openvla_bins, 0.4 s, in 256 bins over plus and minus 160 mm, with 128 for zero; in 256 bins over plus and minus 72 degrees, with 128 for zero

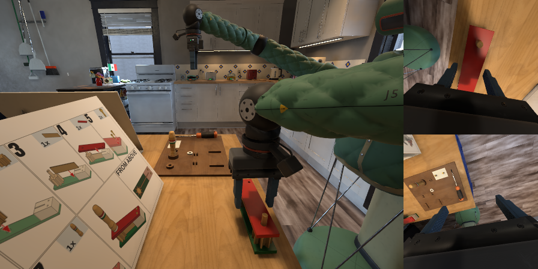R -36 -322 863, 1 94 34, 6 -34 94, 110. L 114 146 400, 1 94 34, -100 2 -4, 60. Camera 327, -1 -94 -34

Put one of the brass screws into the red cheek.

128 128 128 128 128 128 255 127 118 127 128 128 128 139
